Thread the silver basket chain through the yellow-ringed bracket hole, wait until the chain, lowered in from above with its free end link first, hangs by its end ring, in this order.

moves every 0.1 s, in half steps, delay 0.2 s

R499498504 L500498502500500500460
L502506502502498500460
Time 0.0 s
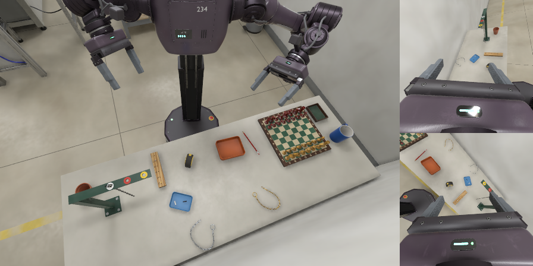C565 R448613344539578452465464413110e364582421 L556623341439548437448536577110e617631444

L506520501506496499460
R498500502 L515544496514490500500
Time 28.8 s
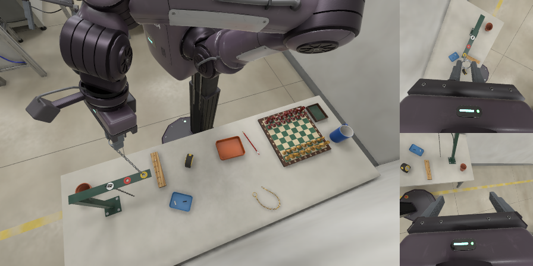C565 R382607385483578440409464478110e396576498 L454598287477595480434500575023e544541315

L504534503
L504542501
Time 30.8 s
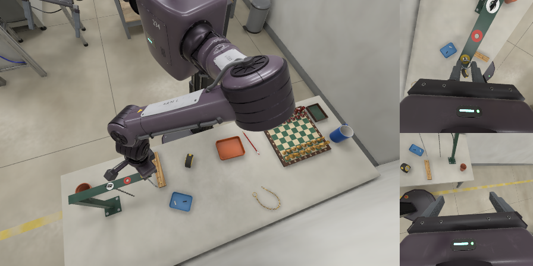C565 R382607385483578440409464478110e396576498 L454668287492599492433500574023e522557291

hold
hold
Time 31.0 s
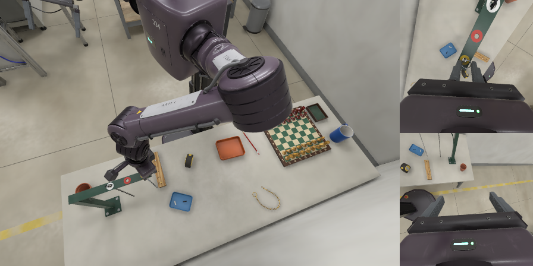C565 R382607385483578440409464478110e396576498 L454669287491599492433501574023e522557291

hold
hold
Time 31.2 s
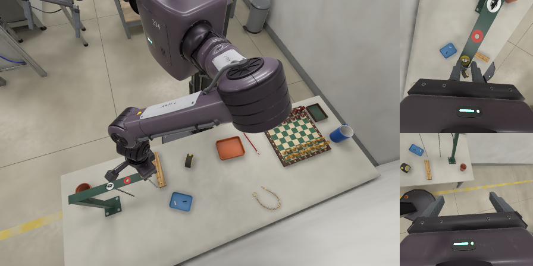C565 R382607385483578440409464478110e396576498 L454669286491599492433500574023e522557291

hold
L502498502
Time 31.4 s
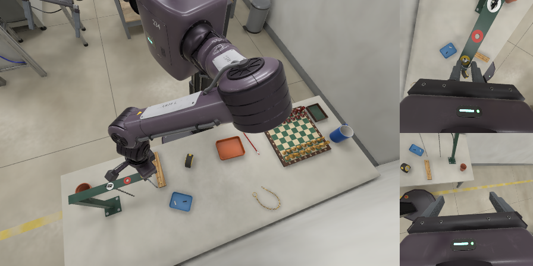C565 R382607385483578440409464478110e396576498 L454669286491599492433500574023e522557291

hold
L502498502
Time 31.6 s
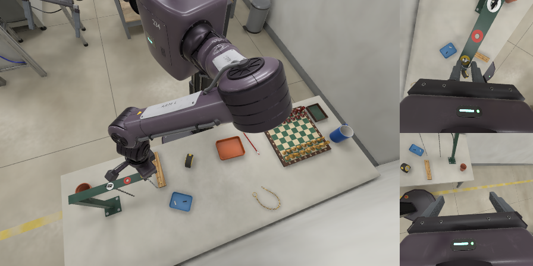C565 R382607385483578440409464478110e396576498 L454669287491599492433500574023e522557291

hold
hold
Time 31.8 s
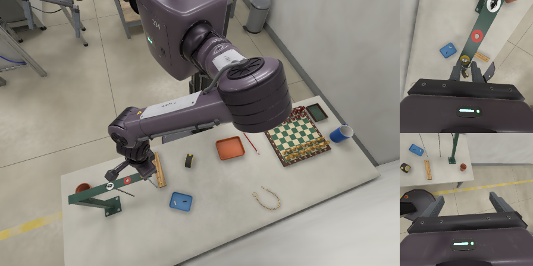C565 R382607385483578440409464478110e396576498 L454669287491599492433500574023e522557291

L502498500500500500517
hold
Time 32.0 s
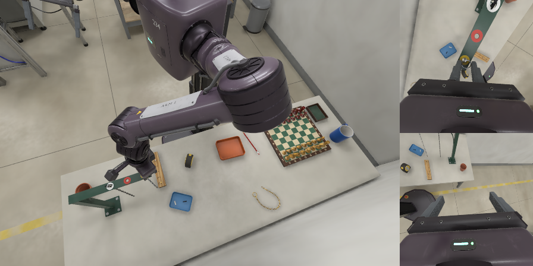C565 R382607385483578440409464478110e396576498 L454669287491599492433500574023e522557291

L502500502
L502500502
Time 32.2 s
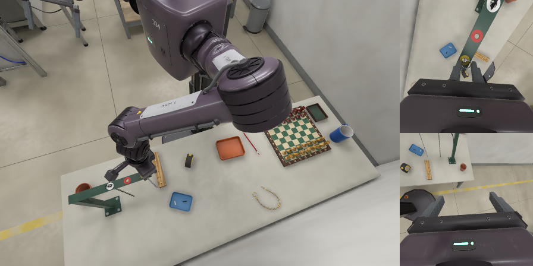C565 R382607385483578440409464478110e396576498 L454669287491599492433500574030e522557291

hold
L502490500500500502500
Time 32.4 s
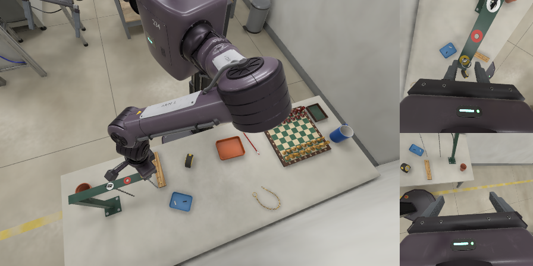C565 R382607385483578440409464478110e396576498 L454669287492599492433501574040e521557291

L504476501497500504500
L510452502493502509500
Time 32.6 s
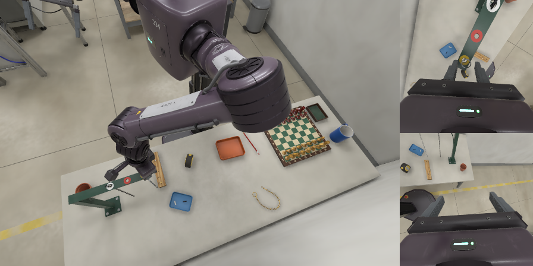C565 R382607385483578440409464478110e396576498 L454668287491599492433500574040e522557291

L518424501490502513500
L526408500488500514500
